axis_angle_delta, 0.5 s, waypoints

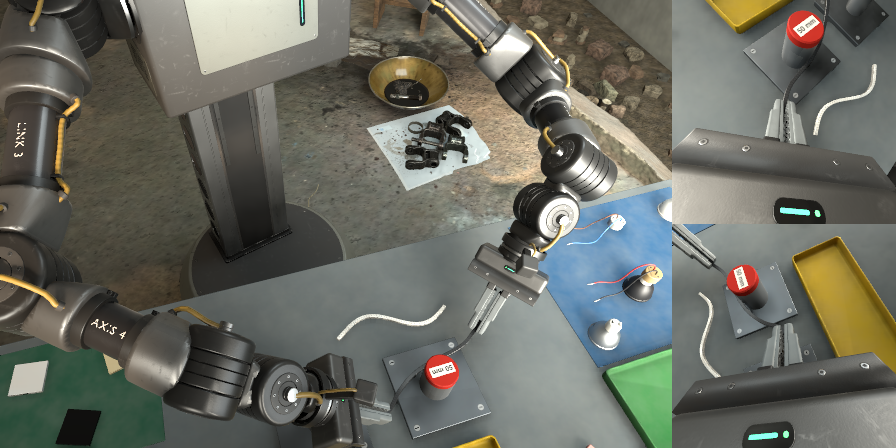R 664 -108 808, 29 63 -72, 91 -42 0, 4. L 627 115 788, 25 -63 -74, -93 -36 0, 4. Base. Camera 807 -285 1522, -51 33 -79, 53 85 2

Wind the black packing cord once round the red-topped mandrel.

right position: 7.0 6.9 0.1; rotation: 0.18 -0.12 -0.98 7.7; gripper: 0.0
left position: 0.6 -1.0 -1.8; rotation: -0.10 -0.04 -0.99 0.5; gripper: 0.0
base: 0.0 0.0 0.0
